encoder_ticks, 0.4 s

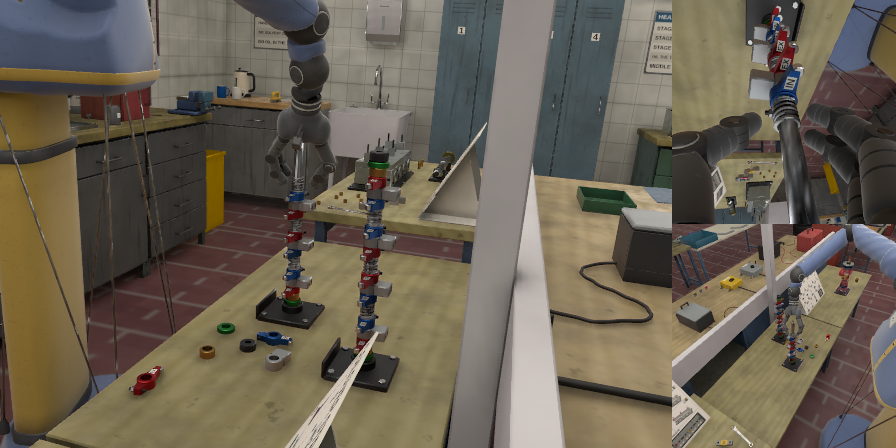R joints 99 66 -122 118 -48 13 -30, 593 -308 334, -6 46 -88, -98 15 14, 46, tips 0 -35 177, 15 33 178, -15 33 178. Torso joints 907. Base. Camera 650 -1614 602, 2 96 -28, 100 -1 6
3174,2804,655,3385,1499,2196,1707,46,0,-35,177,15,33,178,-15,33,178,907,0,0,2048

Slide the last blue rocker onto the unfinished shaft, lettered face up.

3201,2812,646,3373,1439,2224,1609,46,0,-34,177,15,34,178,-15,32,178,907,0,0,2048
